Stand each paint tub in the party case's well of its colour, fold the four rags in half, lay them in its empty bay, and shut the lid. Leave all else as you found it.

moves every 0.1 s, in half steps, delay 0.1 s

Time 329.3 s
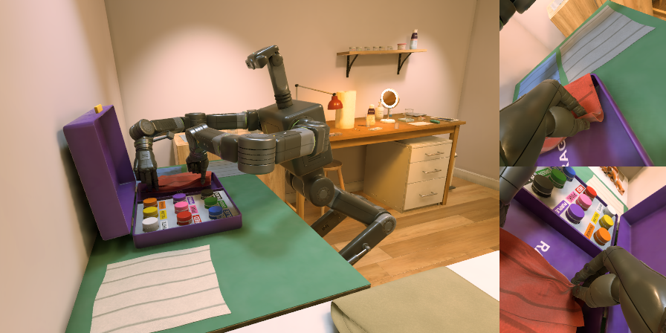C518 R408599505499600500531501405000t517539625i526551626m504549625r490543556l478542551e436555593 L452599519500600500531500405000t511459625i516446626m507455562r490457556l478458551e504550434

R514510467e507502467 L513512469
R509508476 L509506476
R505500488 L506502487
R504502498
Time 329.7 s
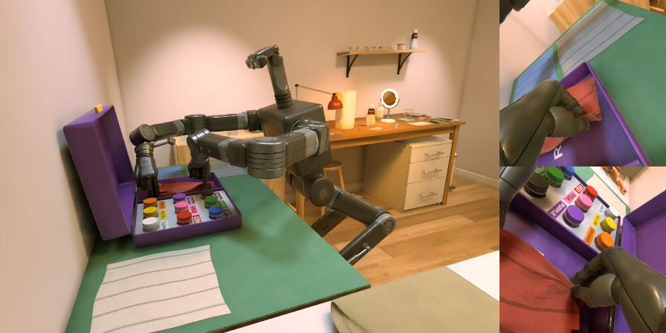C518 R410602497499600500531501405000t517539625i526551626m504549625r490543556l478542551e438556587 L454602512500600500531500405000t511459625i516446626m507455562r490457556l478458551e510552430

hold
hold
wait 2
L500498503
R501496506 L499498504
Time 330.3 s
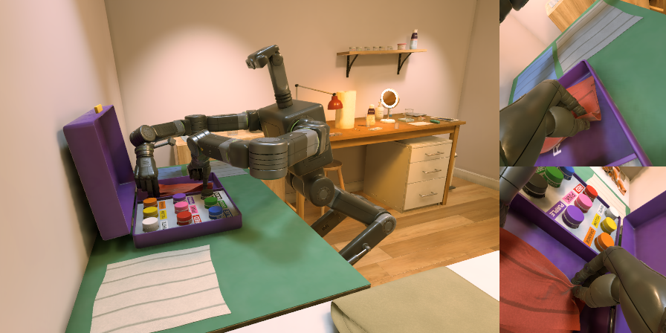C518 R410603497499600500531501405000t517539625i526551626m504549625r490543556l478542551e438556587 L454603511500600500531500405000t511459625i516446626m507455562r490457556l478458551e510552430

hold
hold
R500498503
hold
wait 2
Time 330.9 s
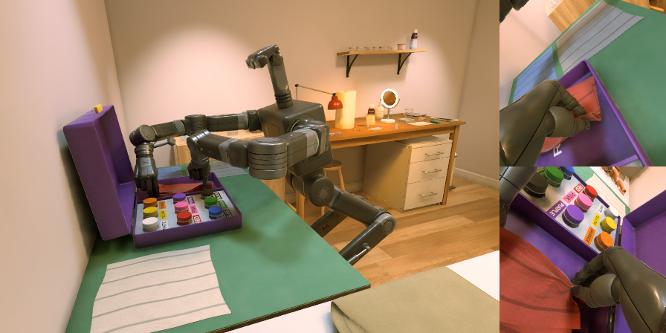C518 R410603498499600500531500405000t517539625i526551626m504549625r490543556l478542551e438556587 L454603512500600500531500405000t511459625i516446626m507455562r490457556l478458551e510552430

hold
R502498494 L501498496
R503498487 L502498488
R503498484 L501500486
R503498487 L503500487
R504498493 L502498491
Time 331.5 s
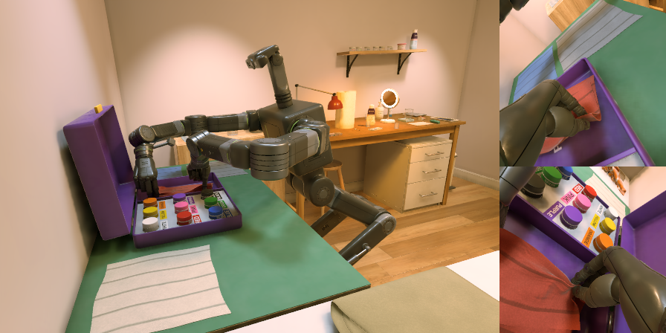C518 R410603495499600500531501405000t517539625i526551626m504549625r490543556l478542551e438556584 L454603510500600500531500405000t511459625i516446626m507455562r490457556l478458551e511552429

R501498498
hold
hold
hold
hold
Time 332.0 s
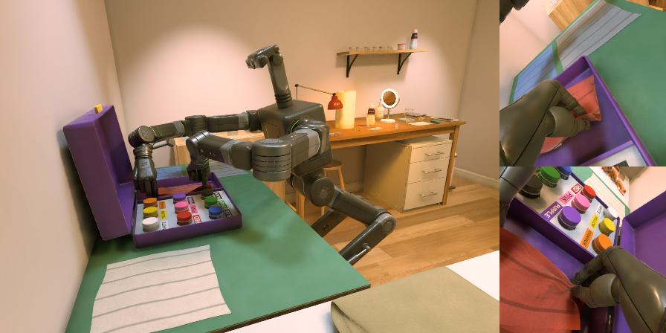C518 R410603494499600500531501405000t517539625i526551626m504549625r490543556l478542551e439556583 L454603508500600500531500405000t511459625i516446626m507455562r490457556l478458551e512553428

R502488504 L500496503
R501476508 L502492504
R501464511 L502488504
R501460514 L502488504
R500458516 L500488503
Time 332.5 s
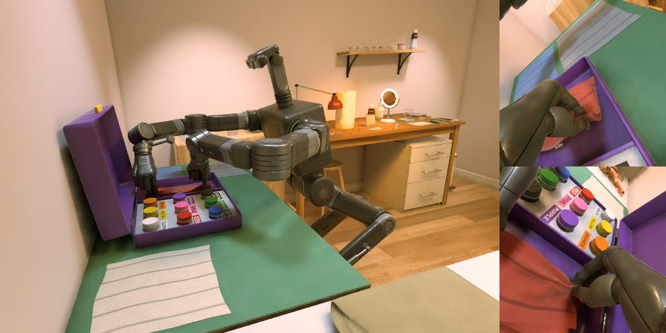C518 R410598495499600500531501405000t517539625i526551626m504549625r490543556l478542551e438554584 L454601509500600500531500405000t511459625i516446626m507455562r490457556l478458551e512552429

R499460520 L499488504
R500464526e498480519 L499488504
R497468532e495482525 L499486504
R496472536e496486527 L498486506
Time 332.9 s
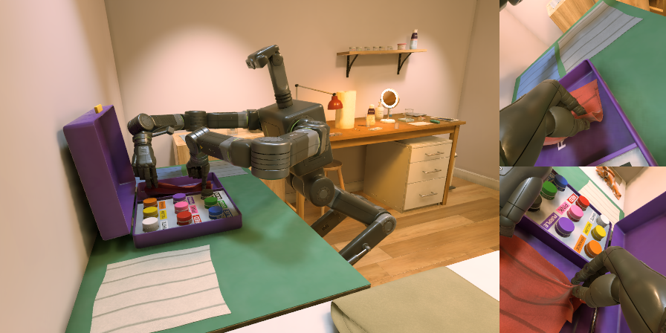C518 R410591499499600500531500405000t517539625i526551626m504549625r490543556l478542551e438550589 L454600509500600500531500405000t511459625i516446626m507455562r490457556l478458551e511551429

R497480539e496492530 L498488506
R498482537 L496490507
R499492538 L499492507
R498504534 L498496509
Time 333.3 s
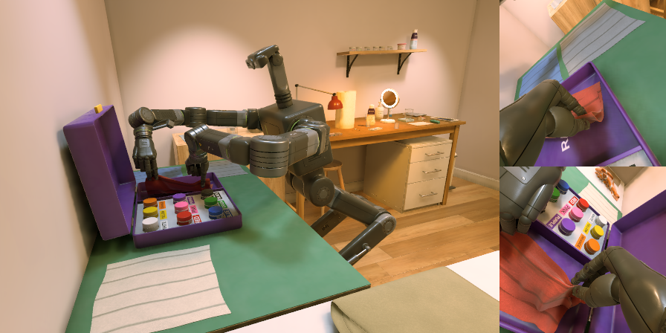C518 R409587507499600500531500405000t517539625i526551626m504549625r490543556l478542551e437548596 L453598510500600500531500405000t511459625i516446626m507455562r490457556l478458551e510550430

R499514530 L498498509
R500524516 L501504506
R502528504 L503506503
R504532493 L504508501
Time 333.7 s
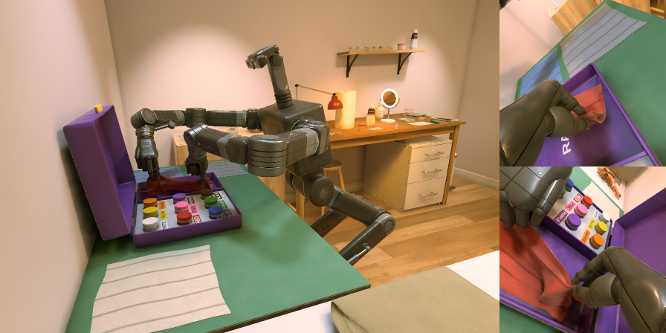C518 R408591511499600500531500405000t517539625i526551626m504549625r490543556l478542551e436551600 L452598511500600500531500405000t511459625i516446626m507455562r490457556l478458551e509551430

R503530487 L506510499
R501528483 L504510498
R502526481 L505510497
R502524481 L507510498
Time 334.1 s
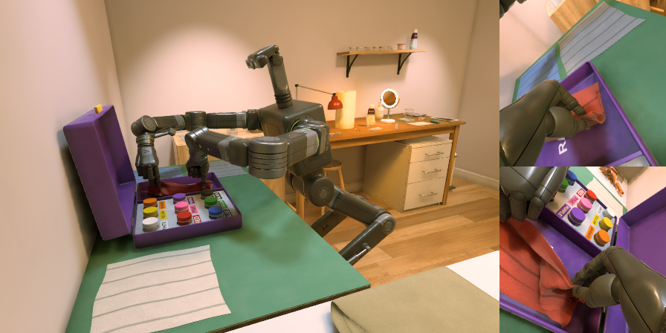C518 R408597508499600500531501405000t517539625i526551626m504549625r490543556l478542551e436555597 L453600511500600500531500405000t511459625i516446626m507455562r490457556l478458551e510552430

R502522481 L506510499
R503518484 L506508499
R503514487e503504484 L504506498
R502506494
